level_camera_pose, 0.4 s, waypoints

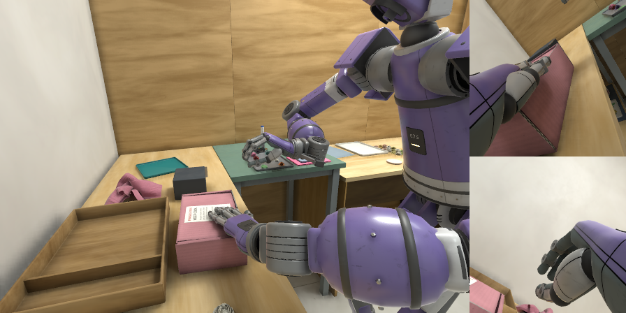R 34 229 687, -85 50 -16, -49 -87 -9, 12, tips 15 33 124, 24 60 125, 6 60 125, -10 40 66. L -4 370 466, -21 90 37, 44 43 -79, 30, tips 56 -104 75, 27 -144 96, 4 -154 100, -18 -146 97. Base. Camera 387, -1 30 95, 100 4 0
R508557422415550484451413491012t500500500i500500500m500500500r500500500 L499593367479590537544543421030t500500500i500500500m500500500r500500500 B500500500

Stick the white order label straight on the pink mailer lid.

R508557422415550484451413491026t500491500i500509501m500509501r500500499 L499591366480591535544541420028t499500500i500501502m499504504r499497494
